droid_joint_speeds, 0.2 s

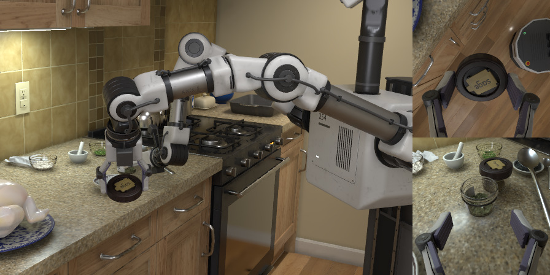R joints 123 26 117 -127 -78 -11, 510 -558 48, 28 -89 -35, -95 -30 -1, 83. L joints 119 -8 43 28 -81 82, 699 73 178, -11 -39 -91, -98 18 5, 73. Torso joints 670. Camera 966 1229 554, -35 -91 -22, -93 35 4

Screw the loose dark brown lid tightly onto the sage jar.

[-0.01, 0.07, 0.04, -0.16, -0.07, -0.03, 0.13, -0.01, 0.01, -0.03, -0.01, 0.02, -0.03, 0.38, 0.000]
